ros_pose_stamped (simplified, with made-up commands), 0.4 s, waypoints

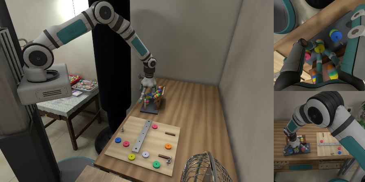R 660 32 65, 0 0 -100, 77 -64 0, 28, tips 0 -21 146, 109 -35 132, 13 19 146, -13 18 147, -106 -34 136. Camera 169 -811 612, 38 80 -46, 90 -43 1
pose: {position: {x: 0.6598, y: 0.0323, z: 0.0647}, orientation: {x: -0.905, y: -0.425, z: 0.001, w: 0.002}}
gripper: {position: 0.0277}
thumb: {thumb_x: 0.0000, thumb_y: -0.0206, thumb_z: 0.1459}
index: {index_x: 0.1089, index_y: -0.0354, index_z: 0.1325}
middle: {middle_x: 0.0129, middle_y: 0.0186, middle_z: 0.1460}
ring: {ring_x: -0.0134, ring_y: 0.0180, ring_z: 0.1468}
little: {little_x: -0.1055, little_y: -0.0340, little_z: 0.1358}

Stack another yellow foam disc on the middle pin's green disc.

pose: {position: {x: 0.6605, y: 0.0322, z: 0.0607}, orientation: {x: -0.905, y: -0.425, z: -0.001, w: 0.001}}
gripper: {position: 0.0306}
thumb: {thumb_x: 0.0000, thumb_y: -0.0216, thumb_z: 0.1463}
index: {index_x: 0.1087, index_y: -0.0351, index_z: 0.1327}
middle: {middle_x: 0.0140, middle_y: 0.0197, middle_z: 0.1462}
ring: {ring_x: -0.0142, ring_y: 0.0201, ring_z: 0.1468}
little: {little_x: -0.1052, little_y: -0.0348, little_z: 0.1360}
